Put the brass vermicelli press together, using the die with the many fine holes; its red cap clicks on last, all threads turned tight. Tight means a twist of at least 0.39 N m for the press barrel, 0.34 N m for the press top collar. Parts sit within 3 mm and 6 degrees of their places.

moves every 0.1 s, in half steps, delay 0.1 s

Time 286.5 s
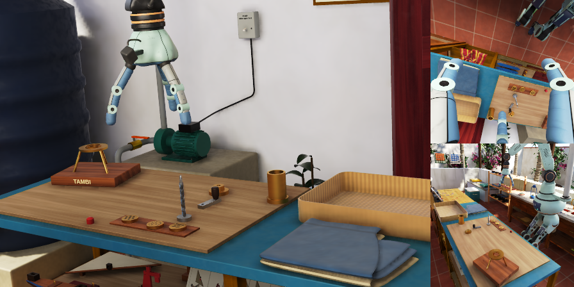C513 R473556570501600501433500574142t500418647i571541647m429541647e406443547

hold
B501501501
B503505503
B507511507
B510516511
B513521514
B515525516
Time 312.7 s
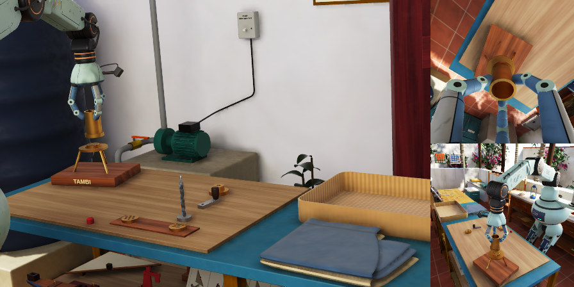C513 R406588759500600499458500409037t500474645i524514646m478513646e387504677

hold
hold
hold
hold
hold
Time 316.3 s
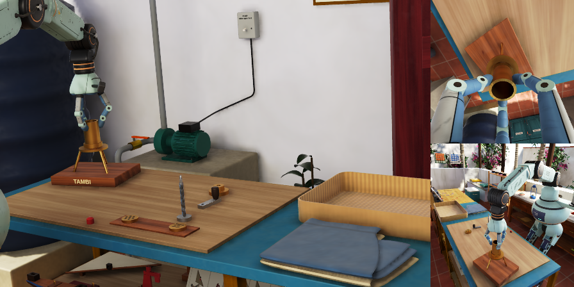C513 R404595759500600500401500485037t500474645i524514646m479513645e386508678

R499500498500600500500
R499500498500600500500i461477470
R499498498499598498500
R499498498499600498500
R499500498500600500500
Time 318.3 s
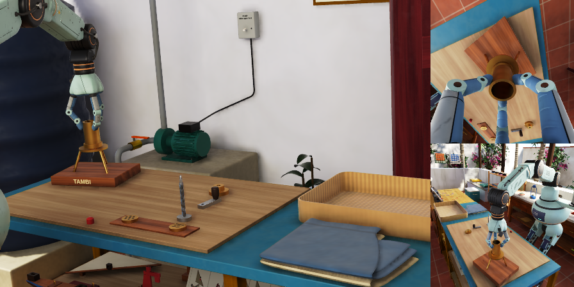C513 R404595759500600500600500509037t500474645i523514646m478513645e386507678

R499502503500592500500
R499504503500606500500
R499504503499602498500
R499504503499566498500
hold
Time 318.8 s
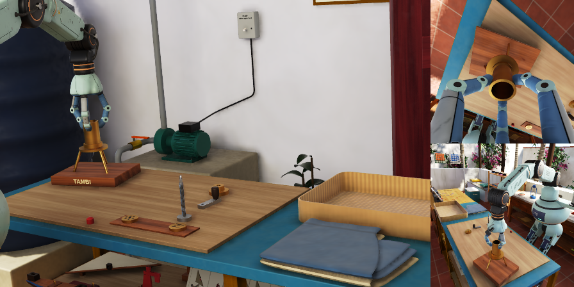C513 R404595759500600500585500448037t500474645i523514646m478513645e386508678

R501504502
hold
R501504502500506500500
R501504502500546500500
R501504502500586500500
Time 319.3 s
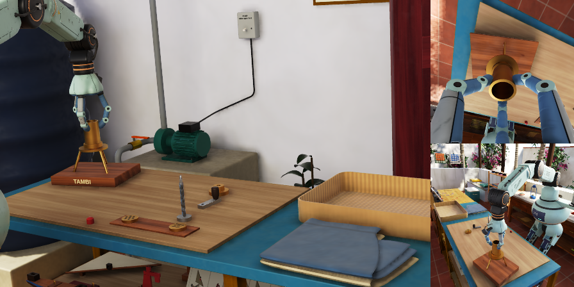C513 R404595759500600500572500431037t500474645i523515646m478513645e386508678

R501504502500604500500
R503504501500604500500
R503504501500566500500
hold
R503504501499504498500
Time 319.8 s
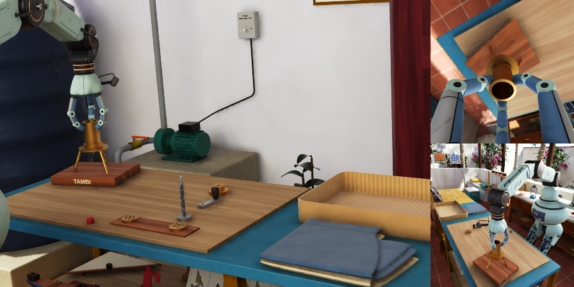C513 R404595759499600500501500400037t500474645i523515646m478513645e386508678

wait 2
R503508501t500524489i469481481m531483481
Rt500508497i488493496m512494496
Rt500499500i501500500m499500500
Rt500497500i502501500m498501500
Rt500497500i502501500m498501500
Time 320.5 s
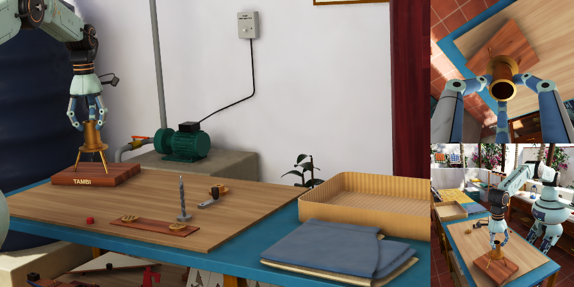C513 R404595759500600500499500400040t500473645i524515646m477514646e386508678

hold
R503504501500494500500
R500502500500474500500t500501500
R500502500501450502500
R500500500501424502500
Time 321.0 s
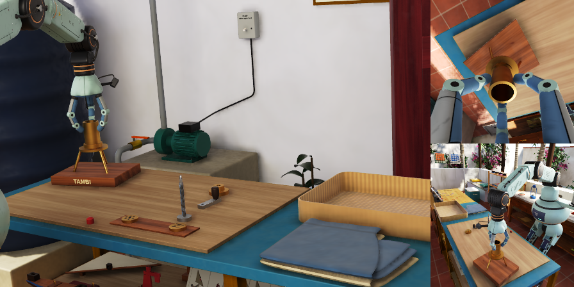C513 R404596759500600500507500400044t500470645i526516646m474515646e386509678

R500498500500404500500
R500498500500396500500
R500498500500396500500m502502500
R502498499501394502500
R499498498499396503500
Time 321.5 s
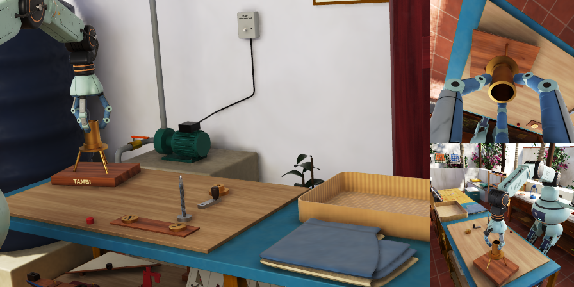C513 R404596759500600500586500449044t500471645i526516646m474515646e386508678

R499500498498396501500m502500499
R500500500500394500500
R500498500501396502500t500499500i501500500m498501500
R502498499500396500500
R502498499500394500500m498502500
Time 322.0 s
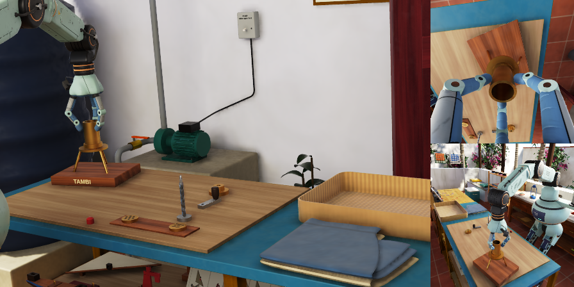C513 R404596759500600500594500534045t500470645i526517646m474515646e386508678

R500500500498394501500t500499500i501500500
R500500500498394501500t500498501i501500500
R500500500499396503500t500498501i501500500
R500498500501394502500t500498501m499500501
R500498500500394500500i501500500
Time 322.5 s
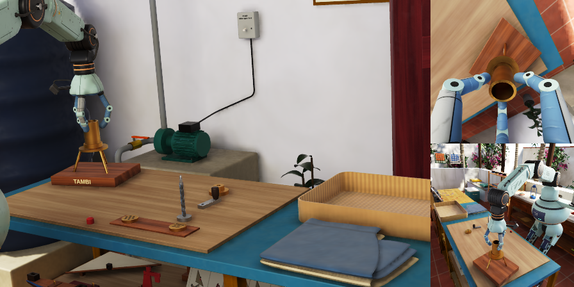C513 R404596759500600500512500599049t500468646i528516646m472517646e386508678

R500498500500396500500
R500500500498394501500
R500500500498394501500
R500500500501400502500t500505500i496498500m505497500
R500498500501420502500
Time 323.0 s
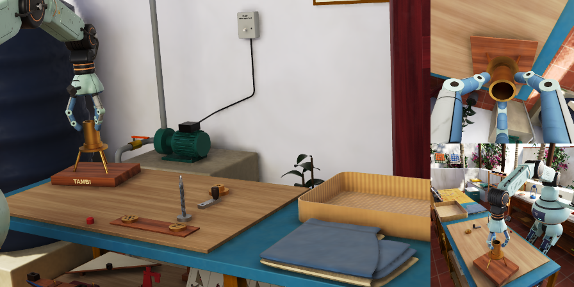C513 R404595759500600500424500565050t500467647i528516646m471517647e386508678

R500498500500444500500t500505500i496498500m505497500
R500500500500472500500t500505500i496498500m502499500
Rt500501500i500499500
Rt500513495i485490493m518491492
Rt500523489i473483484m531484483
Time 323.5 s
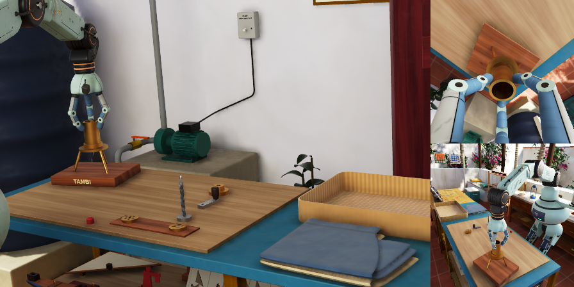C513 R404595759500600500406500535041t500472647i525515647m474514647e386507678

R498500501500506500500t500525488i471483483m532483481
R500500500499546498500t500525487i470482481m533482479
R500502500499588498500t500523488i471484483m530483481
R500504500500606500500t500523489m530483482
R500504500502602499500t500526486i467482479m533481478
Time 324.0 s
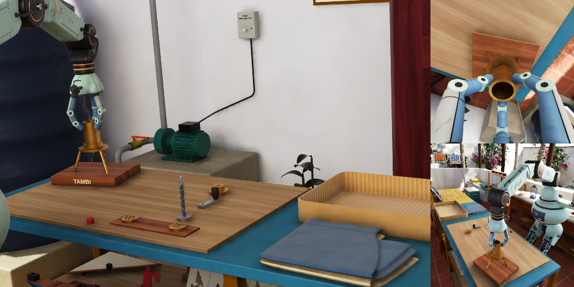C513 R404595759500600500423500564037t500474646i524513646m477513646e386508678

R500504500500564500500t500529484i464481475m536479474
R500504500500522500500t500532481i461479471m539477470
Rt500532482i461479472
hold
R498504501500506500500
